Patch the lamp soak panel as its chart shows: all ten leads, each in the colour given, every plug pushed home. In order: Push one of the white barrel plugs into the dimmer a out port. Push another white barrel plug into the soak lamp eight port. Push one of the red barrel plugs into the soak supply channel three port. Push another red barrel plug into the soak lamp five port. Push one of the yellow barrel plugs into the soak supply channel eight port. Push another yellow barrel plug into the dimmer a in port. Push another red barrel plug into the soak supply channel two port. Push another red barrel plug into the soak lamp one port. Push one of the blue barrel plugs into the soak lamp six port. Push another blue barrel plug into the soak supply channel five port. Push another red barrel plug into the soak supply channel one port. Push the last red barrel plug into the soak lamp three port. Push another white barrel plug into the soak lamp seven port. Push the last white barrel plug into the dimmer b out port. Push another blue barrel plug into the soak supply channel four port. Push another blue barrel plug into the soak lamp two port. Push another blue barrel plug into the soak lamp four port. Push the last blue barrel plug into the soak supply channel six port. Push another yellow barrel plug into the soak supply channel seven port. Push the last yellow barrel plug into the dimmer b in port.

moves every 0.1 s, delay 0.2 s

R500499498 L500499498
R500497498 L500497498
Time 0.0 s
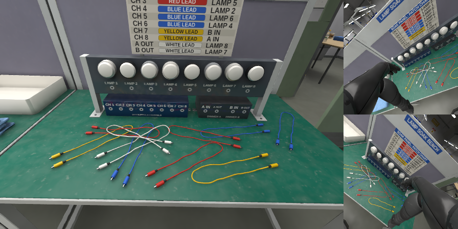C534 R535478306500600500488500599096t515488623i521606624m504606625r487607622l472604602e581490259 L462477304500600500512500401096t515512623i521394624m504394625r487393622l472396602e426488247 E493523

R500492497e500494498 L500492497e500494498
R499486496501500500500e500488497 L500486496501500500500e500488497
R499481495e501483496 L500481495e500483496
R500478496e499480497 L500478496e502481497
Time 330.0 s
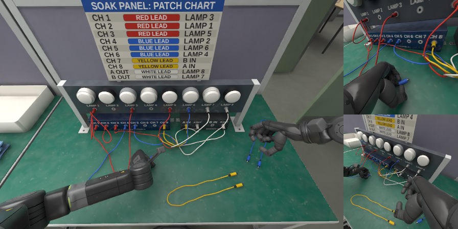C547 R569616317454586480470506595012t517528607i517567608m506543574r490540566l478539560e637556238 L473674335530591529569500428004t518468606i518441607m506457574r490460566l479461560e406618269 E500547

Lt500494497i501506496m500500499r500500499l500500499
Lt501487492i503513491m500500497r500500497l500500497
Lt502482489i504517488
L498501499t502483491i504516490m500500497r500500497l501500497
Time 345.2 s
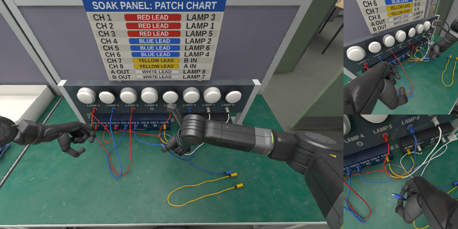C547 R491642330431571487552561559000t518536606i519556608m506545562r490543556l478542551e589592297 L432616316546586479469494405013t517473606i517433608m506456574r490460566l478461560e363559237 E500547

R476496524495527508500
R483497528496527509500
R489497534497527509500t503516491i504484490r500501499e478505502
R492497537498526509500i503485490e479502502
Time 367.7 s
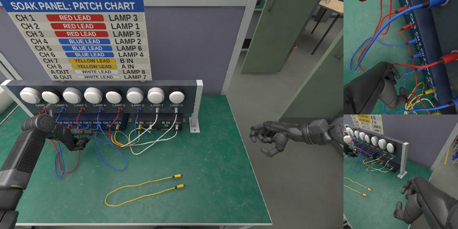C547 R570616317454586480469506595013t517527606i517567608m506544574r490540566l479539559e637556238 L408652352577555534558418501014t517473606i517432608m507456574r490460566l478460558e392613258 E500547

L540474480505524516500l501501501
L550482481506522514500
L555487482506520512500
L559493484506518510500
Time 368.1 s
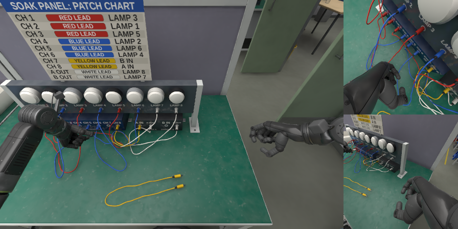C547 R570616317454586480469506595013t517527606i517567608m506544574r490540566l479539559e637556237 L418639342569571513572434478013t517473606i517433608m507456574r490460566l478461559e387609255 E500547

L560496486507517509500
L561499486508517509500
L560500486508517508500
L561502485509517508500
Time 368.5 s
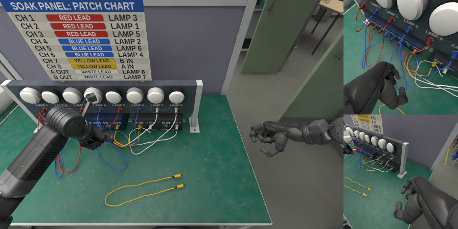C547 R569616317454586480469506595013t517527606i517567608m506544574r490540566l479539559e637556237 L441636335558581504573450453013t517473606i517433608m507456574r490460566l479461560e391612259 E500547

L561503485510517507500e525511516
L559504484510518507500
L558506483511519507500
L558507482513520506500
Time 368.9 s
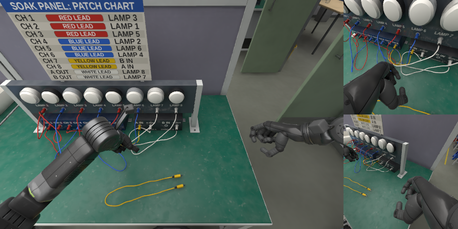C547 R569616317454586480469506595013t517527606i517567608m506544574r490540566l479539559e637556237 L466637329549587502564466431013t517473606i517433608m507456574r490460566l479461560e401617265 E500547

L556508482513520505500
L550508483513519504500e521507504
L543508485512517502500e516504503
L533507489509514501500
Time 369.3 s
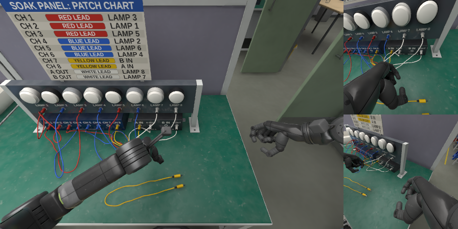C547 R569616317454586480469506595013t517527606i517567608m506544574r490540566l479539559e637556237 L489640322541591504544485412013t517473606i517433608m507456574r490460566l479461560e413621268 E500547

L524505491507511501500
L512503495504506500500
L504501498
hold
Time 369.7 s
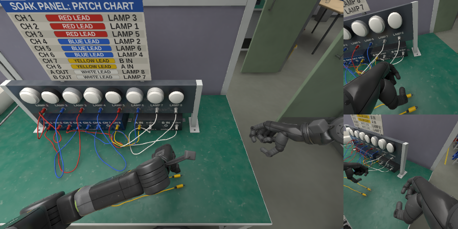C547 R569616317454586480469506595013t517527606i517567608m506544574r490540566l479539559e636556237 L504643317539592509525499403013t517473606i517433608m507456574r490460566l479461560e418623269 E500547

hold
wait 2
L498499501
hold
hold
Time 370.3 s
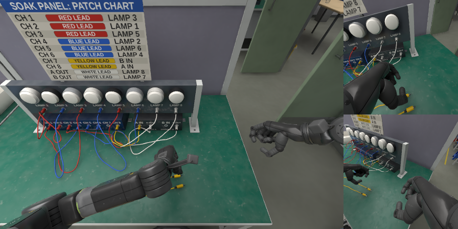C547 R569616317454586480469506595013t517527606i517567608m506544574r490540566l479539559e637556237 L506643316540591509523500403013t517473606i517433608m507456574r490460566l479461560e418623269 E500547

hold
B496500500
B485498499
B472497499
L499498495 B464496498
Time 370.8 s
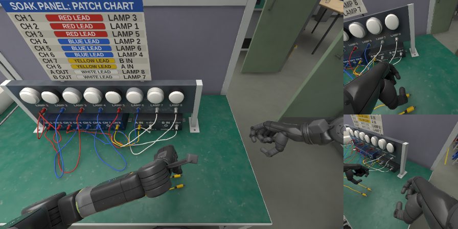C547 R569616316454586480469506595013t517527606i517567608m506544574r490540566l479539559e637556237 L505643316540591509523500403013t517473606i517433608m507456574r490460566l479461560e418623269 E500547

B466497498
B479498499
hold
hold
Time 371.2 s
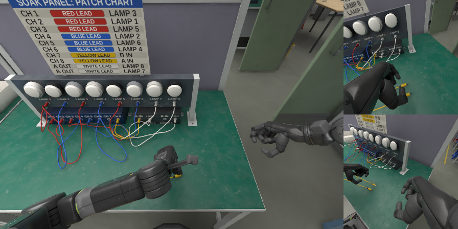C547 R569616316454586480469505595013t517527606i517567608m506544574r490540566l479539559e636556237 L505643316540591510523500403013t517473606i517433608m507456574r490460566l479461560e418624270 E500547

hold
hold
hold
hold
